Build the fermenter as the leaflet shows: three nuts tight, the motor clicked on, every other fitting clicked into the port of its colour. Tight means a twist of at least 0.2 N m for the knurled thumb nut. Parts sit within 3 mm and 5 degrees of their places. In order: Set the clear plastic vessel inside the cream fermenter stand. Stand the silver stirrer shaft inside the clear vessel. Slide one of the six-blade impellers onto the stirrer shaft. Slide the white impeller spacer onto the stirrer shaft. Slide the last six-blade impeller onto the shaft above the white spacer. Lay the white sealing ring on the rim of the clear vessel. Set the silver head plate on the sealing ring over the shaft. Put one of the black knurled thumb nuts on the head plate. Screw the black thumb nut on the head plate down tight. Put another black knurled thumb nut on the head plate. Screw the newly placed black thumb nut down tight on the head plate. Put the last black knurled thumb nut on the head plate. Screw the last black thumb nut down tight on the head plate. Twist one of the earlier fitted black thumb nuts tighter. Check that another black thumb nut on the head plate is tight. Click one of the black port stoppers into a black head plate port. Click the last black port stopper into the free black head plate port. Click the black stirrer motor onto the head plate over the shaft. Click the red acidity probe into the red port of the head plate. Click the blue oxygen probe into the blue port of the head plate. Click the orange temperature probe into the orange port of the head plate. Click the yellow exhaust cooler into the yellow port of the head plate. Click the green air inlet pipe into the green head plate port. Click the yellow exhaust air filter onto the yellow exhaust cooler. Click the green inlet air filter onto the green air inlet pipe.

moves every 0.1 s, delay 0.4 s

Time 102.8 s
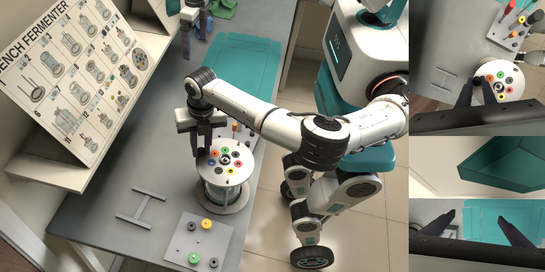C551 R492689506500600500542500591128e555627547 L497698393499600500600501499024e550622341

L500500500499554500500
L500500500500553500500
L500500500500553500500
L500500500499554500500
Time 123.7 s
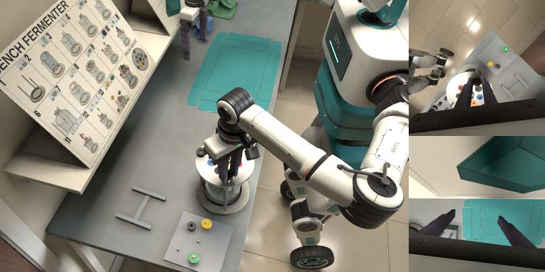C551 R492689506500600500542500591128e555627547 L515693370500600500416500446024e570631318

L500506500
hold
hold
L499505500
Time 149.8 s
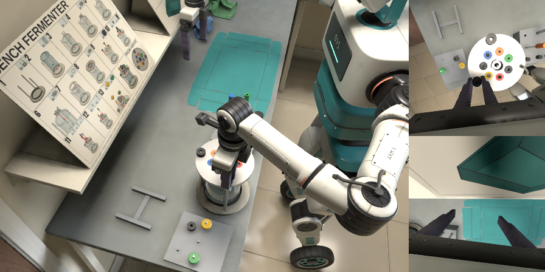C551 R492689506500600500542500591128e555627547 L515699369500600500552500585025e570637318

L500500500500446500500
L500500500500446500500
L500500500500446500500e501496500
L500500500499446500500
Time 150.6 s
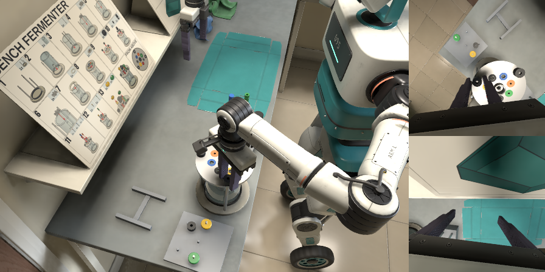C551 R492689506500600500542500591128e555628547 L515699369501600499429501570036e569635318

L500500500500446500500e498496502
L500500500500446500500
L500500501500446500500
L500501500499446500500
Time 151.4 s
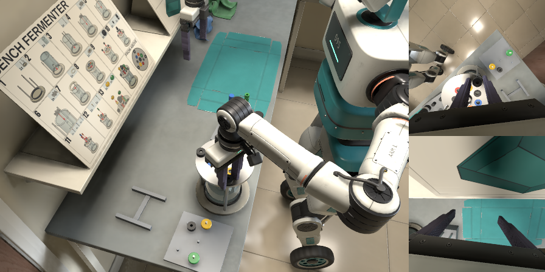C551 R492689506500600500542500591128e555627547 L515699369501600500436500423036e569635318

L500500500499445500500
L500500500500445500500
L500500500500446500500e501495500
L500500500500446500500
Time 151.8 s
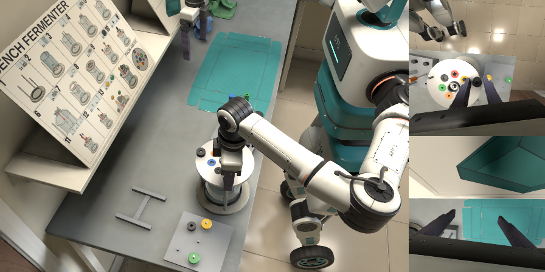C551 R492689506500600500542500591128e555627547 L515699369501600500512500401036e569634318

L500500500499446500500
L500500500499446500500
L500500500499446500500
L500500500500446500500
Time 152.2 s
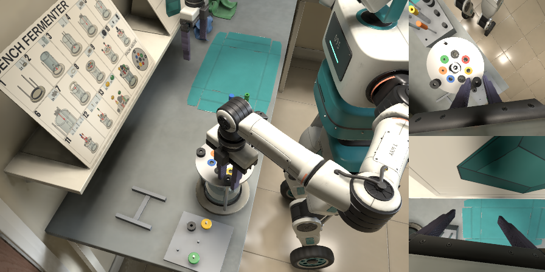C551 R492689506500600500542500591128e555627547 L515699369501600500587499451036e570633318

L500500500500450500476e500498500
L500500500500469500500
hold
hold
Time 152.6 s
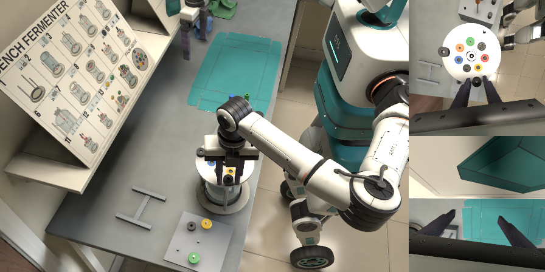C551 R492689506500600500542500591128e555627547 L515699369501600500598499520036e569633318

hold
L501500500
hold
hold
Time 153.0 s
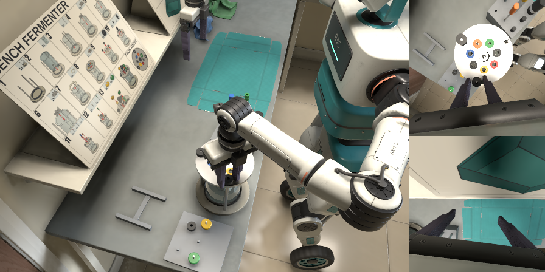C551 R492689506500600500542500591128e555627547 L515699369501600500589499546026e570632318

hold
L501500500500523500500
L501500500500546500500
L501500500500554500500
L501500500500554500500e500500500
L501500500501554500500
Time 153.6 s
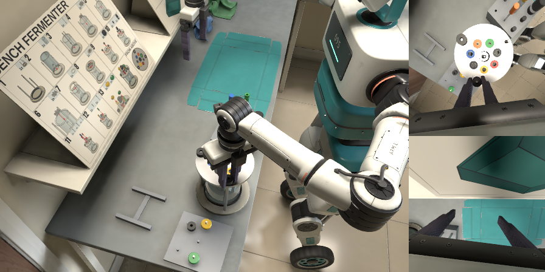C551 R492689506500600500542500591128e555627547 L515699369501600500591499542026e570633318

L501500500501555499500
L501500500500555499500
L501500500500555500500e501498500
L501500500501554499500
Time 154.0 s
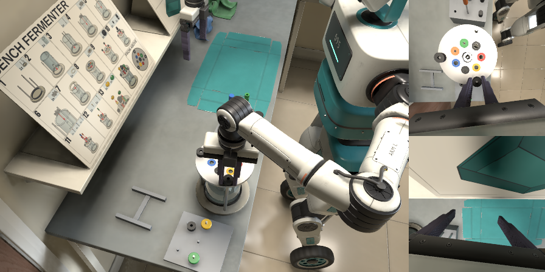C551 R492689506500600500542500591128e555627547 L515699369500600500593500464026e570633318

L501500500500554499500
L501500500500554500500
L501500500501554499500
L501500500501554499500
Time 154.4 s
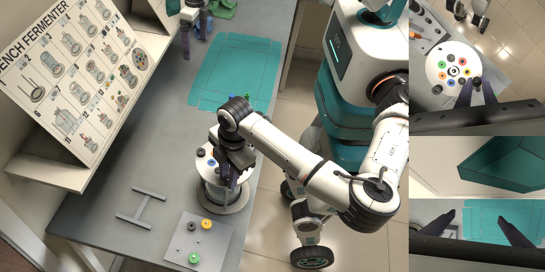C551 R492689506500600500542500591128e555628547 L515699369500600500537500407026e570633318

L501500500501554499500e500499500
L501500500501554499500
L501500500501554499500
L501500500501554499500
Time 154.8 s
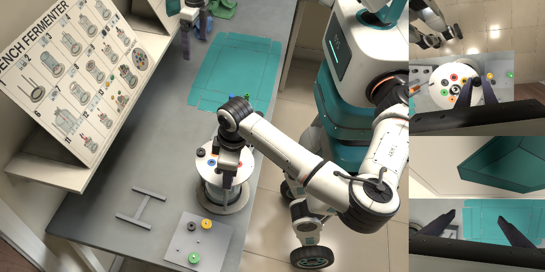C551 R492689506500600500542500591128e555627547 L515699369500600499457500410026e569635318

L501500500501554499500
L501500500500554499500e499498501
L501500500500554499500
L501500500500554499500
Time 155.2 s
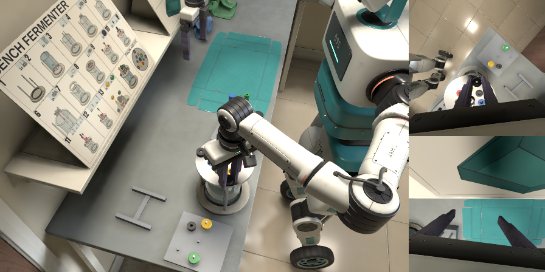C551 R492689506500600500542500591128e555627547 L515699369500600499405500470026e570635318

L501500500500554499500
L501500500500554499500
L501500500500554499500e499498501
L501500500500554499500
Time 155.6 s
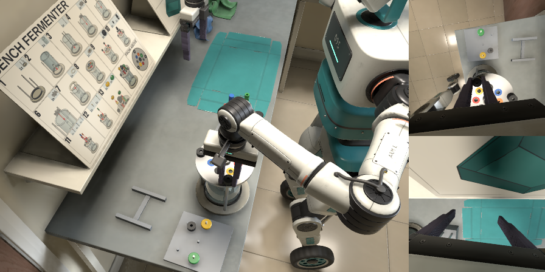C551 R492689506500600500542500591128e555627547 L515699369500600500413500549026e570635318

L501500500500554499500
L501500500500554499500
L501500500499550499510
L501500500499532499500
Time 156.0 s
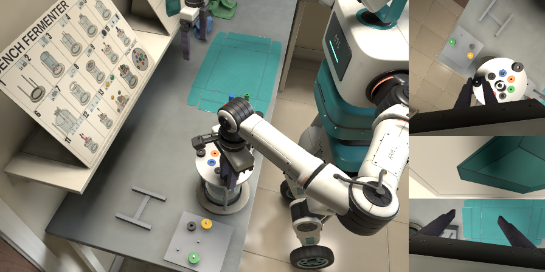C551 R492689506500600500542500591128e555627547 L515699369500600500477500597026e570636318

L501500500500509499500
L500500500500480500500
L499500500499457500500e499495501
L500500500499447500500
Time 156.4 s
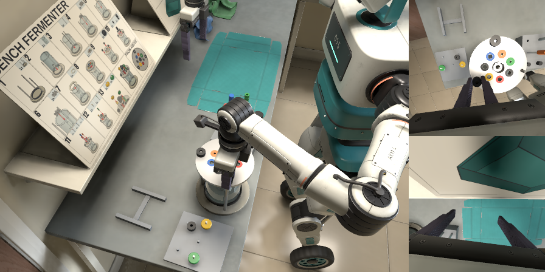C551 R492689506500600500542500591128e555627547 L515699369500600500549500587026e569637318

L500500500500446500500
L500500500500446500500
L500500500500445500500
L500500500500445500500
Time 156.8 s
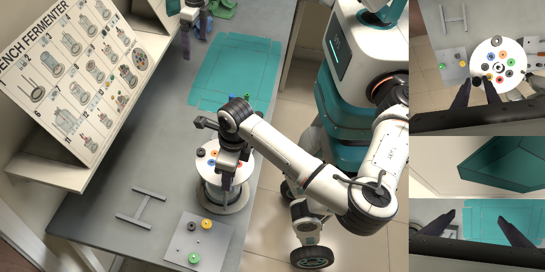C551 R492689506500600500542500591128e555627547 L515699369501600500513500599036e569636318

L500500500499446500500e499496501
L500500500499446500500
L500500500500446500500
L500500500500446500500
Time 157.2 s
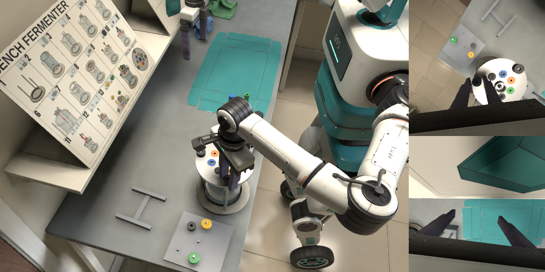C551 R492689506500600500542500591128e555627547 L515699369501600500436500577036e569636318

L500500500500446500500
L500500500500446501500e501496500
L500500500499446501500
L500499500499446500500
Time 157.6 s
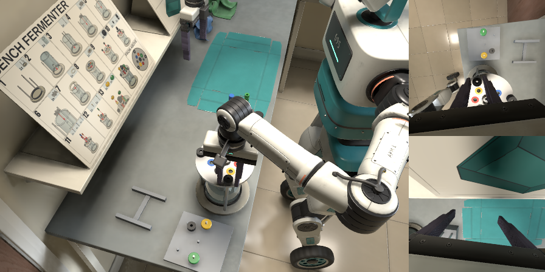C551 R492689506500600500542500591128e555627547 L515699369501600500400501505036e569635318

L500500500500446500500
L500500500500446500500
L500500500500446500500e501496500
L500500500499446500500
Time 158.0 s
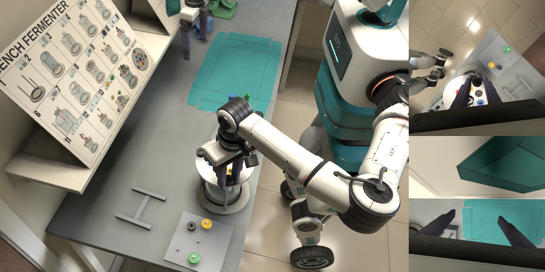C551 R492689506500600500542500591128e555627547 L515699369501600499428500430036e569634318

L500500500499445500500
L500500500500445501500
L500500500500446501500
L500500500499446500500
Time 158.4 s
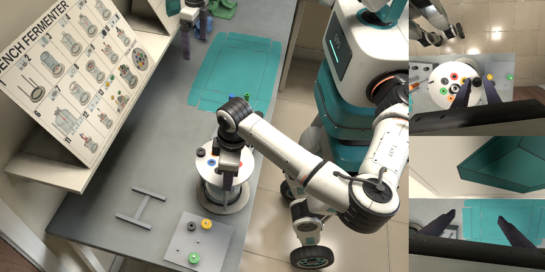C551 R492689506500600500542500591128e555628547 L515699369501600500502500400036e569634318

L500500500499446499500e499496501
L500500500500446500500
L500500500500446500500
L500500500499446500500
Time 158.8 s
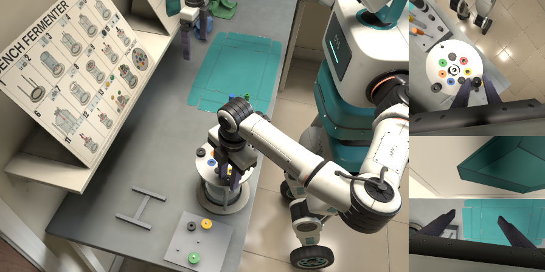C551 R492689506500600500542500591128e555627547 L515699369500600500575500434036e570634318

L500500500499450500476
L500500500500469500500
hold
hold
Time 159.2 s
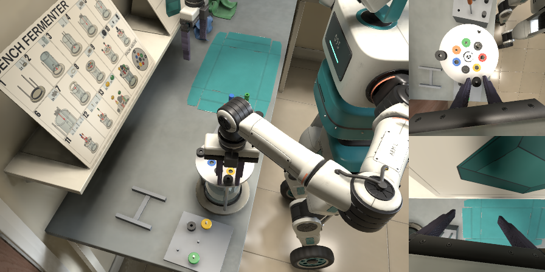C551 R492689506500600500542500591128e555627547 L515699369501600500599499510036e569633318

hold
L501500501500501500500
hold
hold
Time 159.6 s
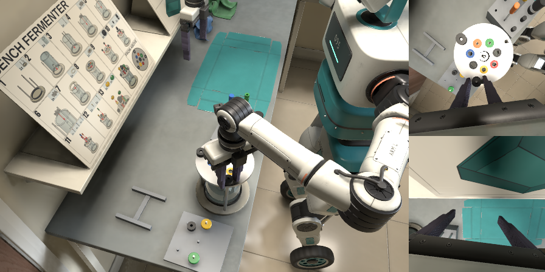C551 R492689506500600500542500591128e555627547 L515699369501600500589500546025e570633318

hold
L501500501500523500500e499497501
L501500501500546500500
L501500501500554500500
L501500501501555500500
L501500501501555499500
